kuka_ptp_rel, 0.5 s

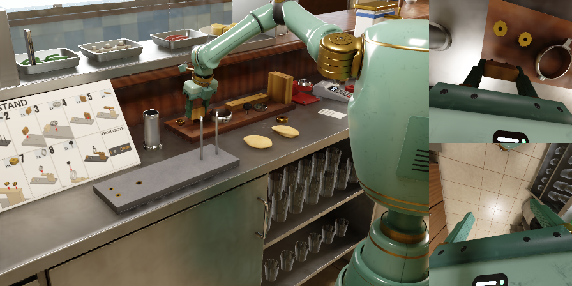R joints 3 137 5 126 154 -78 63, 335 -340 1183, 0 0 -100, 22 98 0, 110. L joints 113 26 110 102 77 67 -99, 236 673 995, 16 19 -97, 76 -65 0, 57. Torso joints 381. Base. Camera -1147 356 1557, 89 16 -43, 18 -98 1

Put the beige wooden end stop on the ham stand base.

R: PTP_REL {A1 0.14, A2 -0.02, A3 -0.07, A4 0.09, A5 -0.01, A6 -0.01, A7 0.02}
L: PTP_REL {A1 0.33, A2 1.56, A3 -1.43, A4 0.44, A5 -0.76, A6 0.98, A7 1.42}
L: GRIP(44.0)
